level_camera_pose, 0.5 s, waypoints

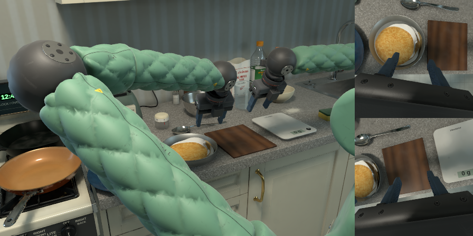R 273 406 1043, -19 88 45, 92 0 39, 60. L 89 415 948, -11 87 49, 97 0 23, 65. Base. Camera 561, -2 39 92, 100 4 0
R568602511481588545592500539060 L522604487489587549597500523065 B500500500

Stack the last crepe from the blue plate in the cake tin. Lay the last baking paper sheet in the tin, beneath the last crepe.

R568601511 L525595475489587549597500523069
